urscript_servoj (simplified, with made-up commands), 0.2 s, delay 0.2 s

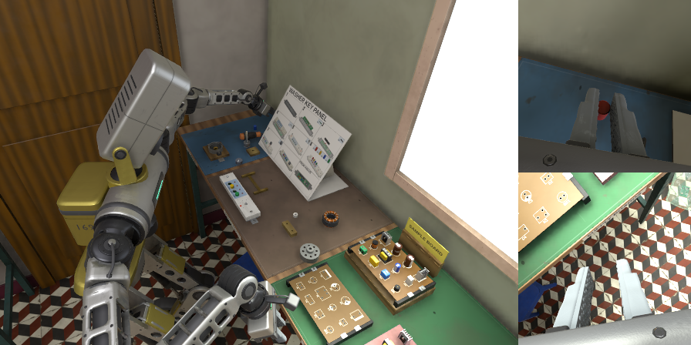R joints 70 77 -61 126 -107 83 47, 428 -311 133, 43 0 -90, 0 -100 0, 25. L joints 80 83 -100 50 -67 23 -13, 463 771 70, 68 39 -62, 49 -87 0, 13. Torso joints 334. Base. Camera 374 -702 932, 1 77 -64, 100 -1 0
right: servoj([1.2225, 1.3361, -1.0562, 2.1922, -1.8627, 1.4571, 0.8280])
right: rq_move(196)
left: servoj([1.3895, 1.4517, -1.7390, 0.8721, -1.1736, 0.3935, -0.2267])
left: rq_move(224)
set_torso([0.334])
set_base([0.000, 0.000, 0.0000])

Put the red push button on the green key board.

left: servoj([1.5412, 1.7143, -1.6593, 1.3661, -1.7893, 0.5699, 0.3130])
left: rq_move(231)
set_base([0.000, 0.000, 0.0001])
